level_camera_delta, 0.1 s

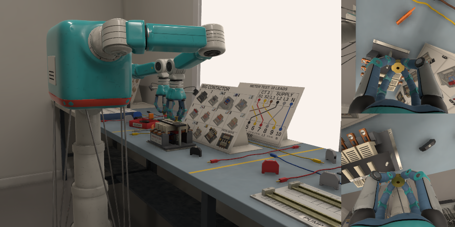R 23 236 1422, -1 100 0, -52 -1 -85, 20, tips 0 -16 122, 17 0 122, 0 17 122, -17 0 122. L -28 237 1619, 1 100 1, -7 -1 100, 20, tips 0 16 122, 17 0 122, 0 -17 122, -17 0 122. Base. Camera 381, 0 15 99, 100 0 0

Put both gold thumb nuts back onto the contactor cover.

R515491526501481500485t500515491i477500487m500476485r523500486 L497490472499476500485t500484491i477500486m500523487r522500487 B500500500
